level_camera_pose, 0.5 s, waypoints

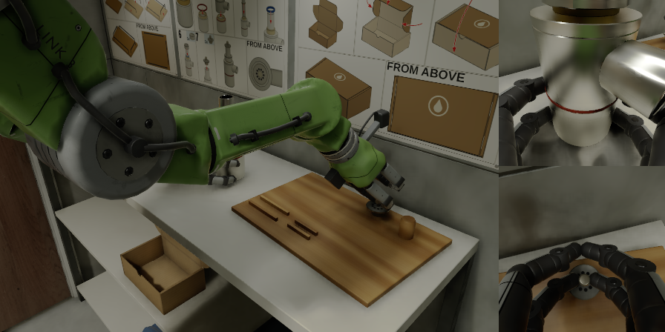R 226 369 624, 60 72 33, 49 0 -87, 0, tips 18 -7 146, 18 6 146, -18 15 147, -18 -10 147. L -57 394 803, 95 27 17, 17 0 -99, 56, tips 18 37 146, 18 -35 146, -18 -36 146, -18 38 146. Base. Camera 426, -1 45 89, 100 3 0
R557592406560572533549500413000t500500500i500500500m500500500r500500500 L486598451595527517517500401056t500500500i500500500m500500500r500500500 B500500500

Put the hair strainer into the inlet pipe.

R546579414554574539560499420000t500501499i500498499m500493498r500507497 L486598451595527517517500402041t500469491i500546480m501547479r500453483
